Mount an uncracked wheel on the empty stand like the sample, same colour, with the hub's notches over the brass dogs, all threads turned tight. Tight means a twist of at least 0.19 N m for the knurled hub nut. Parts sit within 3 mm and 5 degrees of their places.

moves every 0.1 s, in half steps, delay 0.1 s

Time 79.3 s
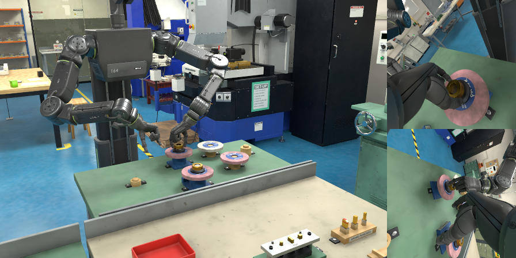C517 R455628595533592476558500581050t512496604i513582605m505536562r491534555l482533550e357591604 L479641632502600501598498521027t513488604i512433605m505463553r492465547l482465543e526562692

L492496503497366504500m500500505r500501506l500501504e502530593
L490494503496366503500i501499500m500500505e476574606
L494496501496362501500m500500504l500500502e455604609
L502496500496354499500m500500503r500500502l501501503
L506496499496348497500r500500502
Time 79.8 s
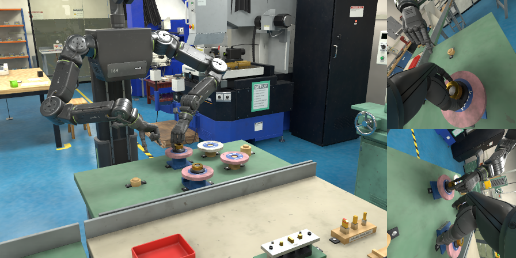C517 R455628595533592476558500581050t512496604i513582605m505536562r491534555l482533550e357591604 L478641632500600503543498590032t513491604i513430605m505463561r492466554l482467548e526569710

L504496497494346497500
R498500500 L504494497494368497500
L502496500494412497500
L502496502
hold
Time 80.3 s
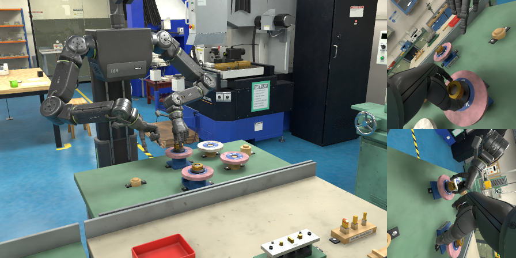C517 R455628595533592476558500581050t512496604i513582605m505536562r491534555l482533550e358591604 L479641632499600500460500592032t513491604i513430605m505463562r492466555l483467550e511589717

hold
hold
Lt500497500i500503500
L498500502500502500500t500495500i500505500
Li500505500
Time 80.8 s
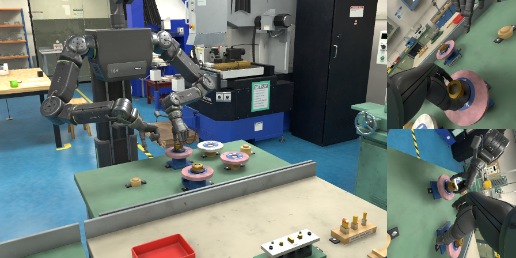C517 R455628595533592476558500581050t512496604i513582605m505536562r491534555l482533550e358591604 L479641632500600500456500590030t513490604i513432605m505463562r492466555l483467550e510590717

L500500502500504500500t500495500i500505500
Li500505500
L500498502500506500500t500496500i499500500
L498498502500512500500i500504499
L498498502500526500500t500490498i501511498m500500498r500500498l500499499e522478499
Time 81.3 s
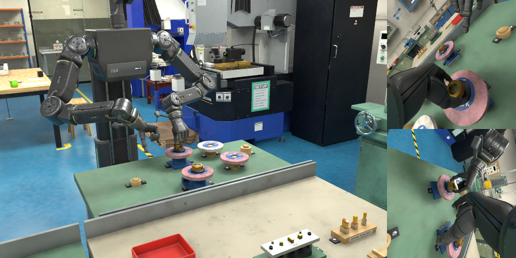C517 R455628595533592476558500581050t512496604i513582605m505536562r491534555l482533550e358591604 L479641632500600500459500591024t513485605i512435606m505463562r492466555l483467550e510590717

L498500502500562500500t500484496i502518496m500500497l500500498
L498500502500598500500t500483496i502519496r500500497
L498500502500626500500t500483496i503520495m500500497l500500498
L499500504500636500500i503519496r500500498l501500498
L499498504500638502500m500500497r500500498
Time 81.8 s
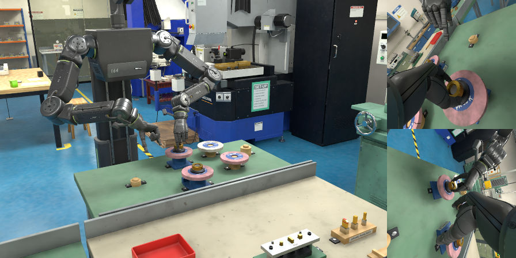C517 R455628595533591476558500581050t512496604i513582605m505536562r491534555l482533550e358591604 L479641632501600501512499599021t512483604i512437605m505463558r492466552l482467547e518581717

L502498502500636502500r500500498l500500498
L504498501500636502500
L502498498500638502500t503483497m500500498r499500498l500500498
L500498500500640502500
L498498500499644504500e475504400
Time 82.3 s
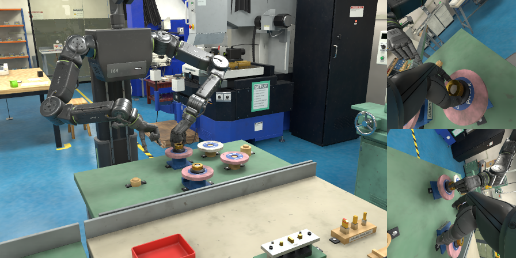C517 R454628595533591476558500581050t512496604i513582605m505536562r491534555l482533550e357591604 L479641632502600501587498549021t514483604i512436605m505463555r492467549l482467545e528565703

L498498502501644504500t500484496m500499498r500499499l500499499
L496498501501640504500e461500386
L496498501502606502500
L496498501502564500500
Lt499483496r500499499l500499499
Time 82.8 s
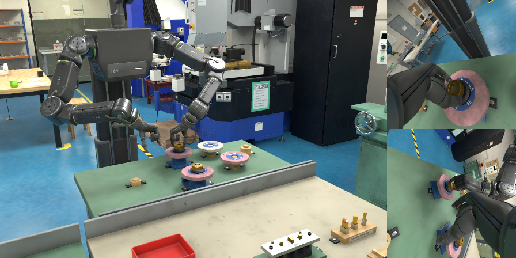C517 R455628595533592476558500581050t512496604i513582605m505536562r491534555l482533550e358591604 L479641632499600499593500464022t514484604i512437605m505462553r492466548l482466544e523565684

hold
hold
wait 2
Lr500499499
hold
hold
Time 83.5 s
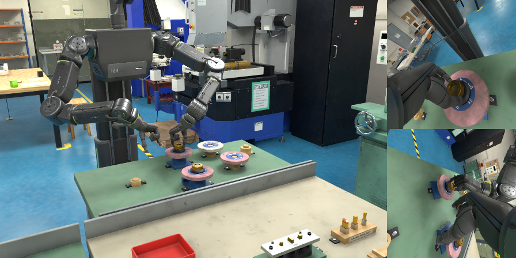C517 R455628595533592476558500581050t512496604i513582605m505536562r491534555l482533550e357591604 L479641632500600500591500458022t514484604i512437605m505462553r492464547l482465543e521565681

L497498504500494500500t499490498i501510498
L498498502500482500500t500499500i500501500
L498498502500444500500t500501500i500499500e519496539
L498500502500404500500t500501500i500498500
L499500504500372500500t501501500i500498500
L499500504498358500500t501501500i500497500
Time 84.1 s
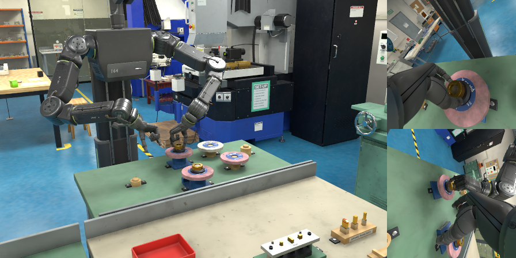C517 R455628595533592476558500581050t512496604i513582605m505536562r491534555l482533550e357591604 L479641632500600500598500479026t513487604i512435605m505462553r492464547l482465543e524565686

L499498504498354500500t500504500i500495500m500501503r500501503l500500502
L496496503498354502500m500500505l500501503e512510594
L494496501497356504500t499503500m500500505r500501506l500502505e491544600
L492496501496358503500m500500505r500501503l500501503
L496496499496356501500m500501504l500500503
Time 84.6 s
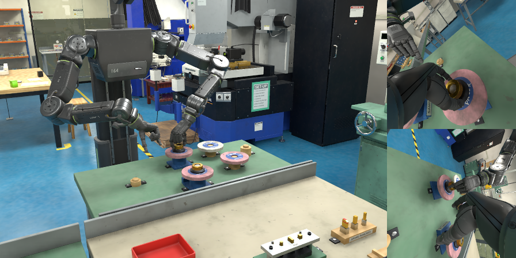C517 R455628595533592476558500581050t512496604i513582605m505536562r491534555l482533550e357591604 L479641632502600502572497569032t513491605i512430605m505462557r492465550l482466546e527565705

L500494498494352499500m500501504r500500502
L504494497494346497500r500500503
L504494497494348497500r500500502l501500501
L504494499494380497500r500500502l501501501
L502496500496426497500
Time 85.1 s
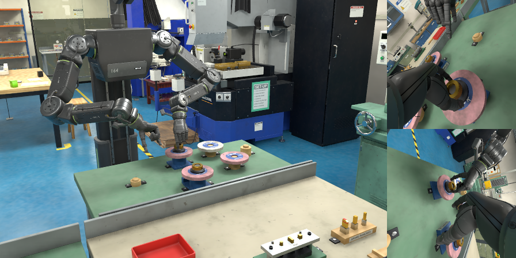C517 R455628595533592476558500581050t512496604i513582605m505536562r491534555l482533550e358591604 L478641632499600502483498598032t513492605i512430605m505464562r492466554l482467549e515585717

hold
hold
hold
hold
Lt500496500i500504500
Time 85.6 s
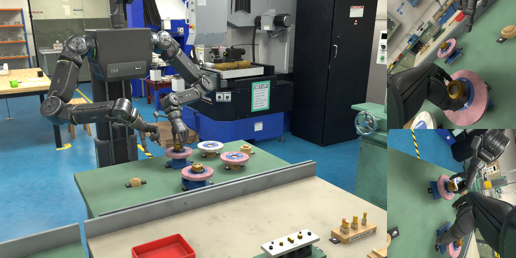C517 R455628595533592476558500581050t512496604i513582605m505536562r491534555l482533550e358591604 L479641632500600500452500588032t513492605i512430605m505464562r492466556l482467550e508591717

L498498502500502500500t500495500i500505500
L498498502500504500500t500495500i500505500
Lt499496500i500505500
L500500502500504500500t499496500i501500500
L500500502500504500500t500496500e508492497
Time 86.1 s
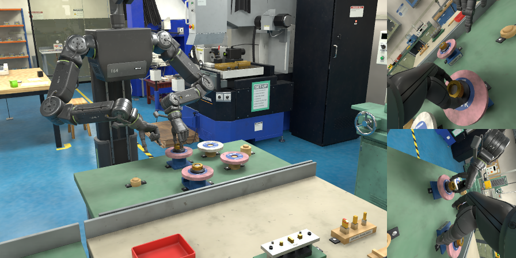C517 R455628595533592476558500581050t512496604i513582605m505536562r491534555l482533550e358591604 L479641632500600500453500588025t513486605i512435605m505464562r492466556l482467550e509591717

L498500502500512500500t500499500i500502500
L498498502500526500500t501494499i501510499m500500499r500500499
L500500502500562500500t501487497i501517497m500500497r500500497l500500498
L498500502500600500500t501483496i502520496
L497500504500628500500m500500497l501500498
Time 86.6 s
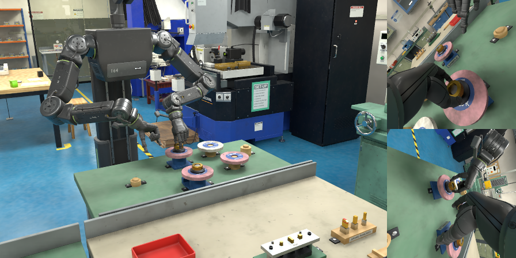C517 R455628595533592476558500581050t512496604i513582605m505536562r491534555l482533550e358591604 L479641632500600501466499594022t513484604i512436605m505464561r492466554l482467549e512588717

L497500504500640502500t501482496i503520495m500500497r500500498l501499498e577396464
L499498504500640502500t501483496r500500498
L502498502499636504500m500500497r500500498l500500498
L504498501500634502500
L502498498498634502500i503519496m500500497r500500498l500500498
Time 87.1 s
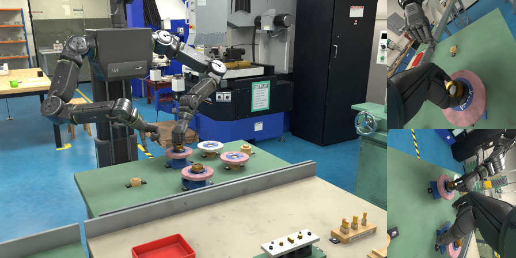C517 R455628595533592476558500581050t512496604i513582605m505536562r491534555l482533550e358591604 L478641632501600501553498585021t511483604i511436605m506464557r492466551l483467546e526570710

L500498498498638502500
L498498500499642504500m500499498r499500498
L498498500501646504500
L496498501501646504500e459506385
L496496499502616502500r500499499l500499499
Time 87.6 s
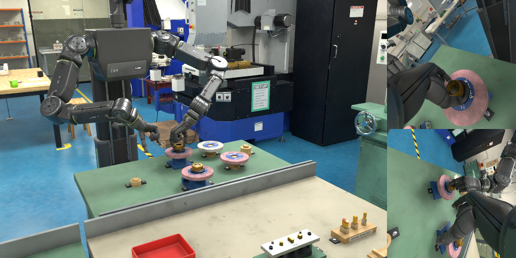C517 R455628595533591476558500581050t512496604i513582605m505536562r491534555l482533550e357591604 L479641632501600500600499508022t514484604i512436605m506463553r492466549l482467544e525565693

L496496501502574502500
hold
Lt498482496r500499499l500499499
hold
hold
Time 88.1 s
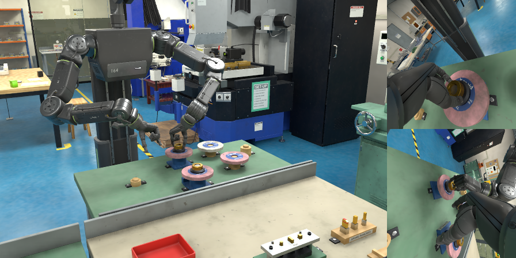C517 R455628595533591476558500581050t512496604i513582605m505536562r491534555l482533550e357591604 L479641632499600500590500457022t514484604i512437605m506463553r492465548l482465543e521565682

L496498501500494498500t499488498i502512498
L496498501500482498500t500497500i500503500
L498498502500444500500t501500500i500499500e519496537
L498500502500406500500t501501500i500498500
L500500502500374500500t501501500i500497500
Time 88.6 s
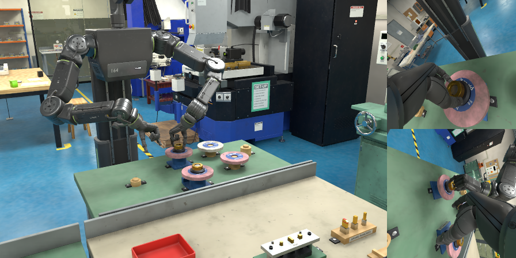C517 R455628595533592476558500581050t512496604i513582605m505536562r491534555l482533550e357591604 L479641632500600500594500466024t514486605i512437605m506463553r492465547l482465542e522565683

L499500504500358500500t501502500i500497500e536486596
L499498504498356500500t500505500i500495500m500501502r500500501l500501502
L497498504498360502500t499504500m500500505r500501503e517500587
L494496503497362504500m500500505l501502505e493542600
L492496501496358503500m500500505r500501506l500501503
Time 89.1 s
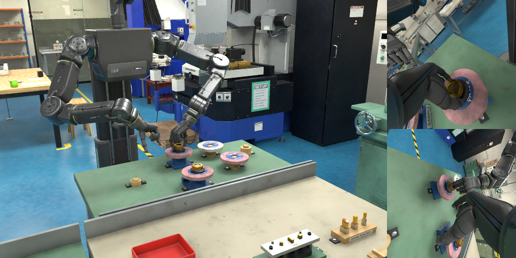C517 R455628596533591476558500581050t512496604i513582605m505536562r491534555l482533550e357591604 L479642632503600502585497552031t514491605i512431605m506463555r492465548l482466544e528563700

L496496499496354501500t499500500m500500504
L500494498494350499500m500500504l500500501
L504494497494348497500r500500502l501500501
L504494497494348497500
L504494499494382497500l500500501
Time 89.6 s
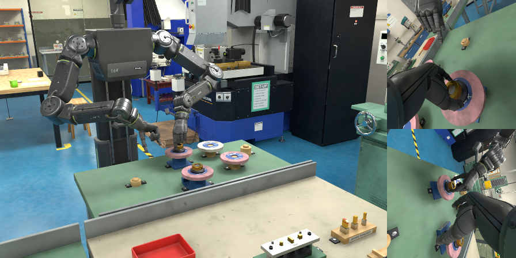C517 R455628596533592476558500581050t512496604i513582605m505536562r491534555l482533550e357591604 L478641632499600503506498600032t513491605i512430605m506463562r492466554l482467547e519580716

L502496500496426497500l500500501
Ll500500501
Ll500500501
Ll500500501
hold
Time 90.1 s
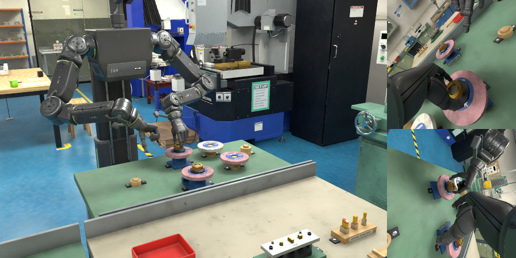C517 R455628595533591476558500581050t512496604i513582605m505536562r491534555l482533550e358591604 L478641632499600500455499589032t513491605i512430605m505463562r492466555l482467549e509591717

Lt500496500i501504500
L498500502500502500500i501505500
Lt500496500i500505500
L500500502500504500500t500496500i500505500
L500498502t500496500i499500500
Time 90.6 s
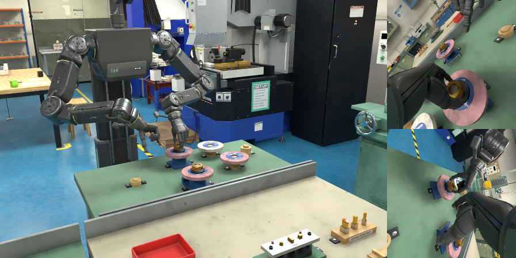C517 R455628595533591476558500581050t512496604i513582605m505536562r491534555l482533550e358591604 L479641632500600500455500590027t513488605i513434605m505463562r492466555l482467550e509591717

Lt500496500i500499500
L500498502498506500500t500499500i500503500
L500498502498514500500t500493499i501511499m500500499r500500499
L500500502500536500500t501486497i502517497m500500497r500500497l500500498
L498500502500574500500t501482496i502519496l501500498e554444501
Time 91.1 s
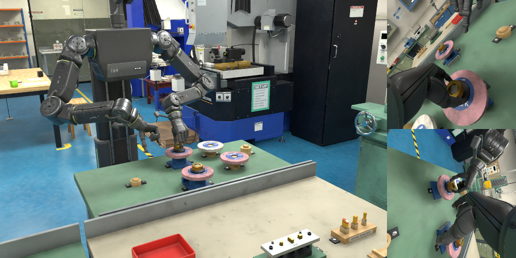C517 R455628595533591476558500581050t512496604i513582605m505536562r491534555l482533550e358591604 L479641632500600500459500591023t513485605i512435606m506463562r492466555l482467550e510590717

L498500502500610500500m500500497
L497500504500634500500t500481495i502520495m500500497r500500498l501499498
L497500504500642502500i503520495r500500498l500500498
L500498502500640502500t501482496m500500497r500500498l500500498
L502498500500638502500
